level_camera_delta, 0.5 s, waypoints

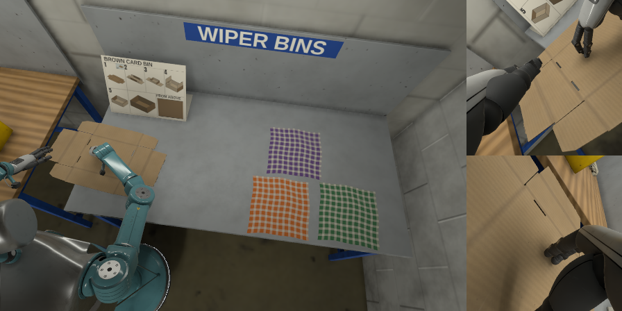R -587 1143 547, 8 97 25, -93 -1 36, 96, tips 15 -11 123, 21 106 124, 4 105 125. L -803 1041 422, 0 100 0, -21 0 -98, 30, tips 55 -104 75, 27 -143 97, 4 -153 102. Base. Camera 1978, 4 90 44, 100 -5 0

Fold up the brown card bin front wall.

R500506498499500501489t506511503i501497502m500501500 L474546484498525495499t500499500i500500500m500500500 B500500500
